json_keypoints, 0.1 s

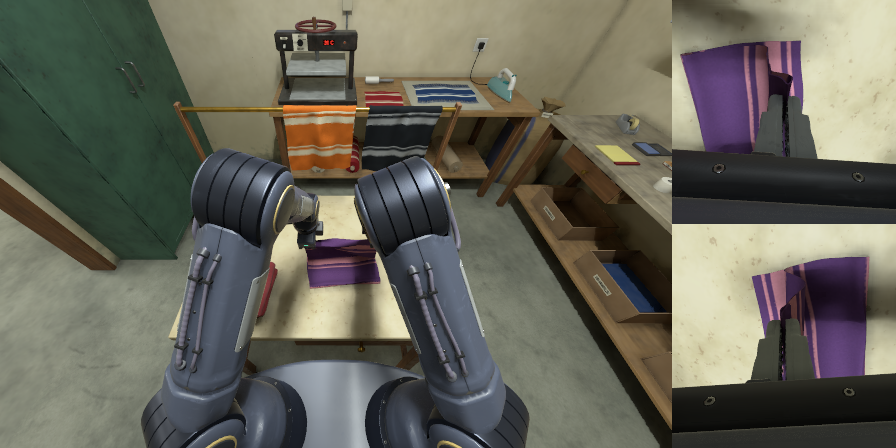R 525 -120 954, 24 0 -97, -97 0 -24, 3. L 526 82 950, 26 0 -97, 97 0 26, 2. Base. Head 0 50. Camera 51 0 1599, 64 0 -77, 0 -100 0
{"right": {"points": [497.0, -119.2, 1070.2, 536.4, -119.6, 956.3, 514.2, -119.6, 950.9]}, "left": {"points": [494.9, 81.7, 1065.6, 536.5, 81.9, 952.6, 514.8, 81.9, 946.8]}, "base": [0.0, 0.0, 0.000], "head": [0.000, 0.872]}

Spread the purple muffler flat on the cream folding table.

{"right": {"points": [491.1, -119.6, 1109.8, 541.1, -120.0, 999.9, 516.6, -119.9, 991.8]}, "left": {"points": [489.7, 81.6, 1103.8, 541.6, 81.8, 994.9, 518.3, 81.9, 986.7]}, "base": [-0.1, 0.0, 0.000], "head": [0.002, 0.871]}
